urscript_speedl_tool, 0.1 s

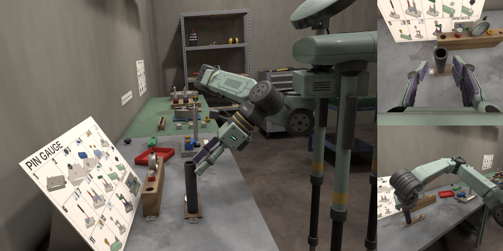R 16 298 730, -71 70 4, 7 1 100, 56. Base. Camera 446, -2 25 97, 100 7 0

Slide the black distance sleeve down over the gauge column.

speedl(in_tool([-0.008, 0.008, 0.071, -0.04, -0.03, -0.04]), a=5)
rq_move(136)
set_base([0.000, 0.000, 0.00])
